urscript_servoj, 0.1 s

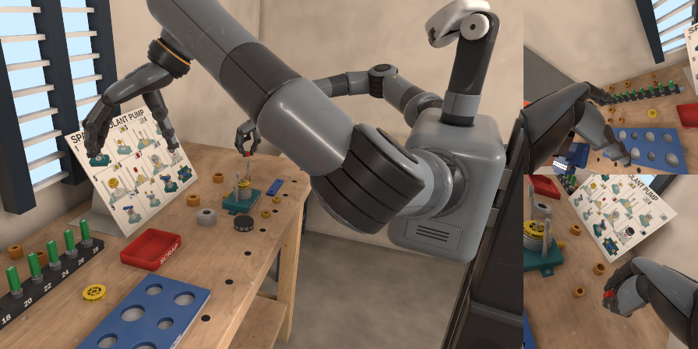R joints 87 73 -94 84 118 -40 -20, 682 -296 96, -1 1 -100, 79 62 0, 7, tips 16 35 123, 25 60 125, 6 58 124, -14 43 56. L joints 95 104 -64 94 -98 93 -132, 515 415 372, 0 0 -100, -79 -61 0, 96, tips 17 13 122, 29 -106 123, 6 -107 125, -18 -107 121. Torso joints 685. Base. Camera 73 859 588, 39 -83 -41, -89 -45 5
servoj([1.5195, 1.2813, -1.6431, 1.4694, 2.0518, -0.6974, -0.3466]) # right
rq_move(236) # right
set_thumb([0.016, 0.035, 0.123]) # right
set_index([0.025, 0.060, 0.125]) # right
set_middle([0.006, 0.058, 0.124]) # right
set_ring([-0.014, 0.043, 0.056]) # right
servoj([1.6529, 1.8162, -1.1133, 1.6493, -1.7027, 1.6287, -2.3093]) # left
rq_move(0) # left
set_thumb([0.017, 0.013, 0.122]) # left
set_index([0.029, -0.106, 0.123]) # left
set_middle([0.006, -0.107, 0.125]) # left
set_ring([-0.018, -0.107, 0.121]) # left
set_torso([0.685])
set_base([0.000, 0.000, 0.0000])

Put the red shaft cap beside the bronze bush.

servoj([1.4471, 1.2354, -1.6657, 1.4403, 2.0450, -0.6088, -0.3793]) # right
rq_move(255) # right
set_thumb([0.019, 0.053, 0.117]) # right
set_index([0.024, 0.049, 0.121]) # right
set_middle([0.006, 0.049, 0.120]) # right
set_ring([-0.013, 0.043, 0.056]) # right
servoj([1.6541, 1.8164, -1.1123, 1.6484, -1.7023, 1.6305, -2.3105]) # left
set_base([0.000, 0.000, -0.0001])
